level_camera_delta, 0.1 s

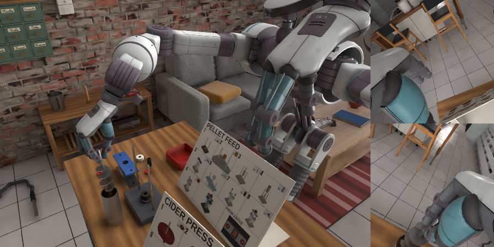R -276 497 668, 0 100 0, -85 0 -53, 0, tips 21 47 152, 34 66 154, 9 64 153. L 150 217 368, 0 100 0, 76 0 65, 119, tips 21 14 152, 30 -130 154, 6 -130 154. Base. Camera 793, -2 51 86, 100 3 0

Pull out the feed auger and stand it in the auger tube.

R500517500500500500500t501512496i498493498m500496498 L500500500 B500500500
